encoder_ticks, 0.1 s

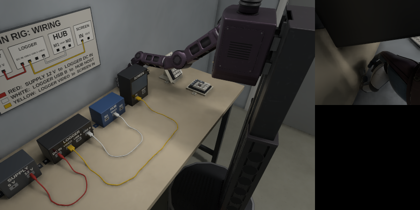R joints 41 -3 26 43 27 -61 -123, 642 -140 12, 53 -10 -84, 18 98 0, 16, tips 14 19 90, 14 59 92, 6 37 63, -8 34 55, -18 33 50. Torso joints 743. Base. Camera 42 774 730, 29 -72 -63, -93 -38 0
2517,2018,2345,2534,2361,1353,653,16,14,19,90,14,59,92,6,37,63,-8,34,55,-18,33,50,743,0,0,2048

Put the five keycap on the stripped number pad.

2525,2032,2327,2484,2391,1388,636,16,14,19,90,13,60,92,6,37,62,-8,34,55,-18,33,50,743,0,0,2048
